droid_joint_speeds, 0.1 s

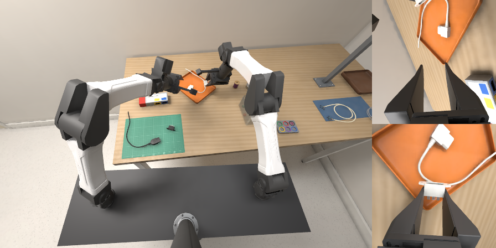R joints 8 58 46 57 82 94, 619 -147 73, 29 19 -94, 95 7 31, 29. L joints 30 30 93 9 98 97, 550 -5 144, 70 -25 -66, -62 23 -75, 34. Camera 19 -3 688, 48 -2 -87, -5 -100 0

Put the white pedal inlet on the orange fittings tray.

[0.09, 0.60, -0.71, 0.02, 0.00, 0.52, 0.74, 0.00, 0.00, 0.00, 0.00, 0.00, 0.00, 0.54]
